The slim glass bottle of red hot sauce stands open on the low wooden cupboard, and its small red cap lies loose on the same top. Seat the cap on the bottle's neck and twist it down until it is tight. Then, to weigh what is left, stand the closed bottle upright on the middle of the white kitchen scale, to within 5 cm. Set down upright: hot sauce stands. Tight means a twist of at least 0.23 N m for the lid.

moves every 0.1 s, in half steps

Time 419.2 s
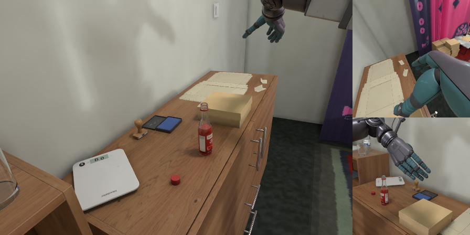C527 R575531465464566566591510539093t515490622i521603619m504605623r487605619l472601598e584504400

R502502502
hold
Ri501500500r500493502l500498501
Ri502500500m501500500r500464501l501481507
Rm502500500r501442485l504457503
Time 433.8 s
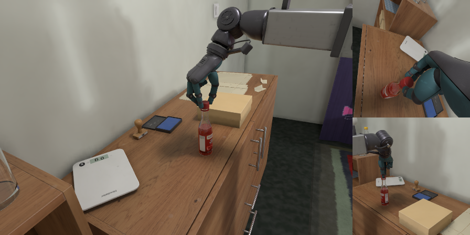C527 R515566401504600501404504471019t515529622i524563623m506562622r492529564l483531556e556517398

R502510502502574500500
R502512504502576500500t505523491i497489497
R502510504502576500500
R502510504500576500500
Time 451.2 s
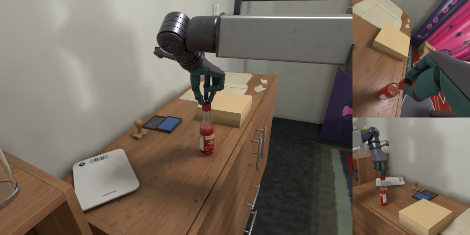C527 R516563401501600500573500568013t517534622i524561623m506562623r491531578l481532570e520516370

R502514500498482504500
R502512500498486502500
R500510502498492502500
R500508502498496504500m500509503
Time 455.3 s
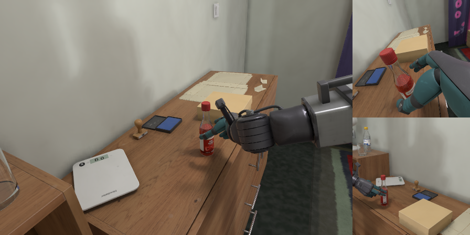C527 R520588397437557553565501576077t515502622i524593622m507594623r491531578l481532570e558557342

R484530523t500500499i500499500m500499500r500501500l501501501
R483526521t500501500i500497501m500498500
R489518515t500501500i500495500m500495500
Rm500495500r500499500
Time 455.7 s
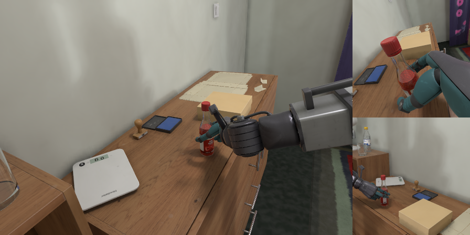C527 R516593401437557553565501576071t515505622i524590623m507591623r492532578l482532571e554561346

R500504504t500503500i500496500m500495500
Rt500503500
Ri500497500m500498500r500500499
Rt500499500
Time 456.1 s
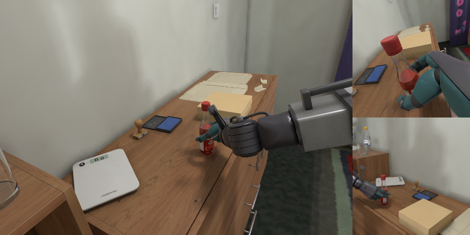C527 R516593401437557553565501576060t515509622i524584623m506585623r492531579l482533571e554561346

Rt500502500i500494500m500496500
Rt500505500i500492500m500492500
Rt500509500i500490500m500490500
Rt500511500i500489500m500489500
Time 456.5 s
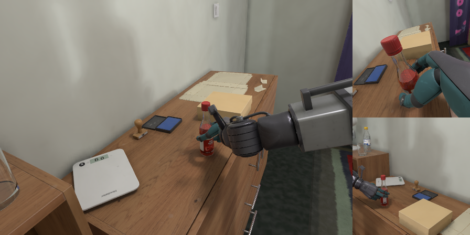C527 R516593401437557553565501576046t515515622i524575623m506577623r492532578l482533571e554561346

Rt500509500i500496500m500489500
Rt500507500i500502500m500501500
Rt500508498i499495499m500494498r500499498l500500499
Rt501522493i498486497m499487495r500499496l501499496
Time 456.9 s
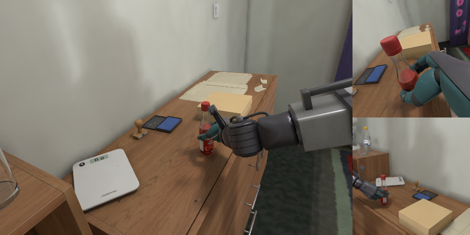C527 R516593401437557553565501576040t516519622i524572623m507575623r492531578l482532570e554561346

Rt503531488i498478495m499478492
Rt503532488i498482496m499480493r500499496l502499496
Rt503536486i498481495m499478492r500499496l502500496
Ri498482496m499480493r500499496l502500496
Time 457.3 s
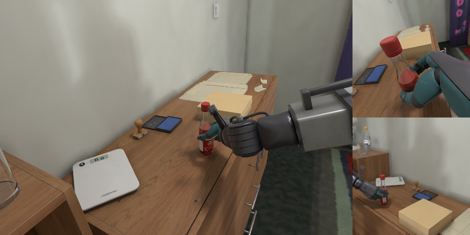C527 R516593401437557553565501576037t516518622i524568622m506571622r492530573l483531564e554561346

Rr500499496l501499496
Rr500499496l500499496
hold
R500496502t503535487i497484496m500482494r500499496l500500497
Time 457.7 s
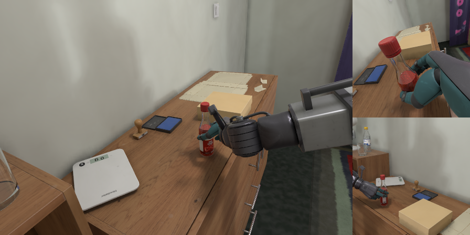C527 R516593401437557553565501576037t515518622i524568623m506571623r492529569l483530560e554561346

R498490500t503534488r500499496l501500497
R488478499500498500500t503533488i498485496m500483494r500499496
R473470494500496500500t503532489i499486496r500500496
R451466487500492500500t503531490i499486497m499484495
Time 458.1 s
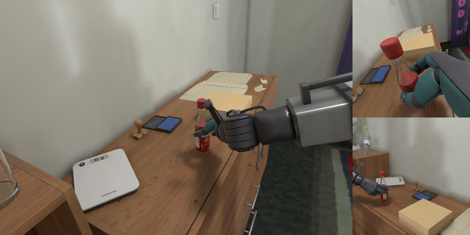C527 R513589400437557552564501577037t514517622i524567623m507571623r492528566l484530557e552557345

R431468483500488500500t504530490i498488497l500501500
R414472480500484502500t504531490i498487497r500501498
R406480477500482502500m500484494
R402488475500480502500t504530490i499487497r499501498
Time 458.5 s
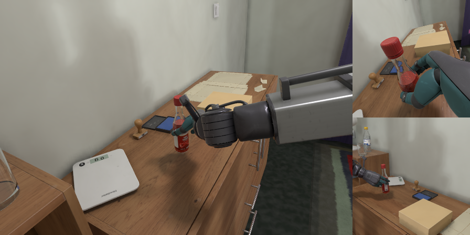C527 R493583395431557544554501584037t514517622i523568623m506571623r492529565l483531556e540553343

R402494475500480500500
R402496475500482500500
R402496475500482502500
R404496475500482502500t504532490
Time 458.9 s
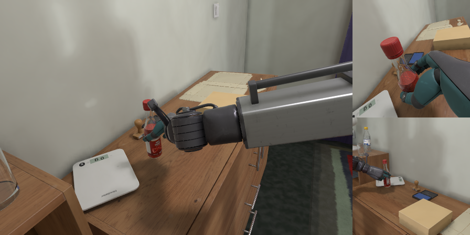C527 R472582389426557535543501590037t515517622i524568623m507571623r492529564l483531556e525552341

R404496475500482500500
R404498477500482500500
R404500477500482502500
R406500477498482502500
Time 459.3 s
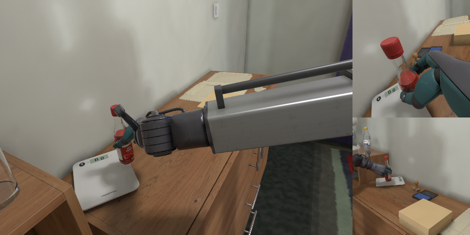C527 R451581384422557526532500595037t515517622i524568623m507571623r492529564l483531556e510552339

R410502476498482500500
R424508481500486500500
R445516486500490502500
R470524494500494502500
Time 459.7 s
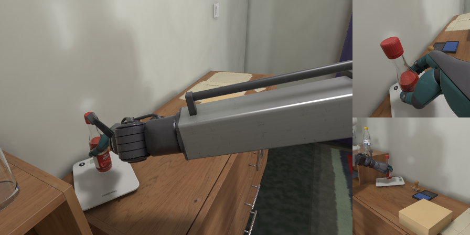C527 R436584379420557519523501597037t515517622i524568623m507571623r492529564l483531556e497554338

R488528499
R498526500
R500520502
R502512502
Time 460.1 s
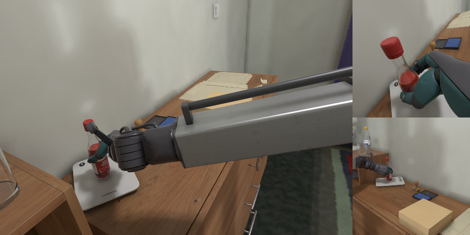C527 R435588379420557518523501597037t515517622i524568623m507571623r492529564l483531556e495559338

R502508504
R502504502
hold
hold
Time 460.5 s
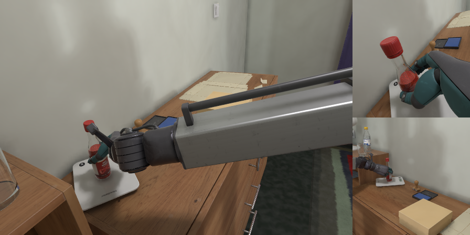C527 R435589379420557518523501597037t515517622i524568623m507571623r492529564l483531556e496559338

R502500502
R500498502t503525493i498490498m499488496r500500499
Rt501509499i499497500m500496499
Rt500499500i500501500m500501500r499500500l499500500
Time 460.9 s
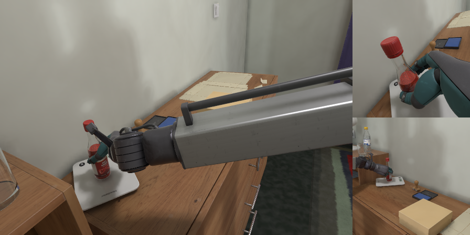C527 R435588379420557518523501597039t515516622i524569623m507571623r492529564l483531556e495559338

Rr499500500l500500499
Ri501501500m500501500r500500499l501500500
Rt501500500m500501500r501500500l501500500
Rt501498500i500503500m500503500
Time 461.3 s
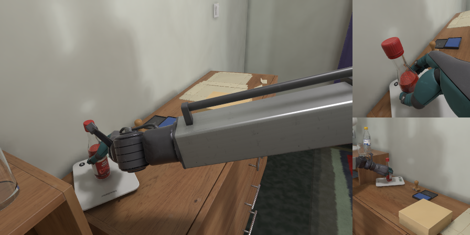C527 R435588379420557518523501597043t515514622i525570623m507573623r492529565l483531556e495559338

Rt501495500i500509500m500507500r500500503l500500502
Rt500494500i499513500m500509500r499501506l500500508
Rt499494500i500513500m500511500l499500510
Rt499496500i500510500m500509500l499501510
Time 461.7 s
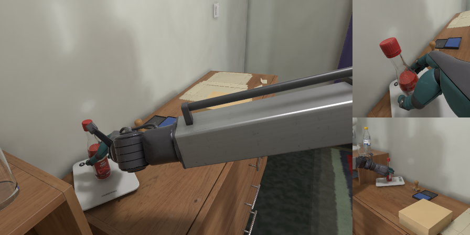C527 R435588379420557518523501597061t515508622i524584623m507584623r491530571l482531563e495559338

Rt500499500i500505500r500501503l500501505
Rr500501503
Rr500501503l501501502
R504500502t500498500i500502500m500502500r500501503l500501502
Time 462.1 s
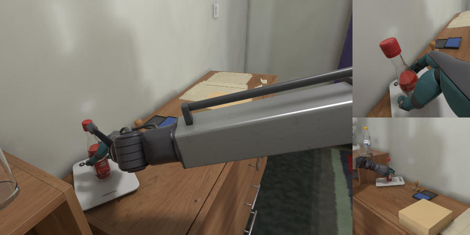C527 R435588379420557518523501597065t515507622i524587623m507588623r492531575l482532567e495559338

R510496501t500495500i500506499m500505500l500501502
R518488499t500493500i500507499m500507500r500500502l500500502
R532476496
R548464493r500500501
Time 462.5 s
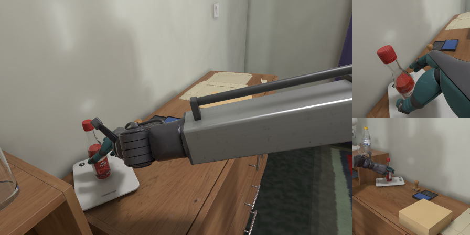C527 R440584378420557518523501597078t515501622i524594622m507594623r492531577l482532569e499556338

R561456490l500500501
R565450489
R563452489l501500501
R555460490l501500501
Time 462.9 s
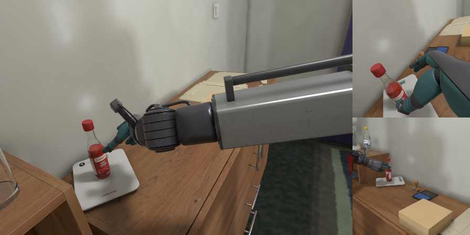C527 R451575375420557518523501597080t515500622i524594622m507595623r492532578l482532570e512547335

R540472493
R524482496
hold
hold
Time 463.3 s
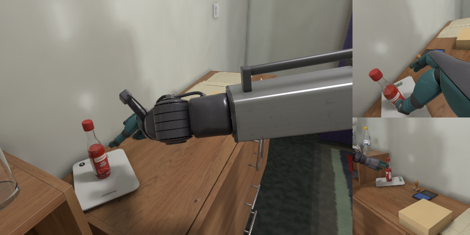C527 R457571374420557518523501597080t515500622i524594622m507595623r492532578l482532570e518543334

hold
hold
hold
hold
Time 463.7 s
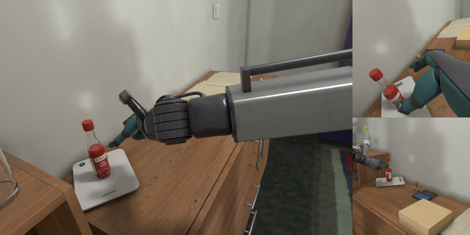C527 R457571374420557518523501597080t515500622i524594622m507595623r492532578l482532570e518543334

hold
hold
hold
hold
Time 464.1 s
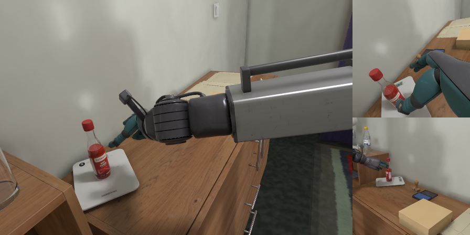C527 R457571374420557518523501597080t515500622i524594622m507595623r492532578l482532570e518543334

done
